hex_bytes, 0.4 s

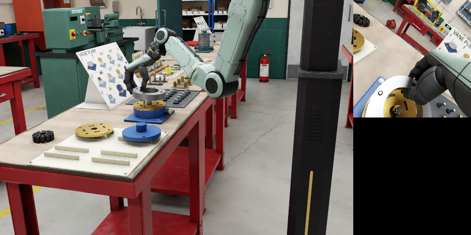R -183 380 1599, -6 100 0, -96 -5 27, 22, tips 20 32 149, 27 73 150, 5 74 148, -16 68 145. Base. Camera 490, -1 30 95, 100 2 0

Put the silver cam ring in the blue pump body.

7F67F38E78417F5804F0180C7F58097FD7F17F78057ED8077FE7F47F8800800800
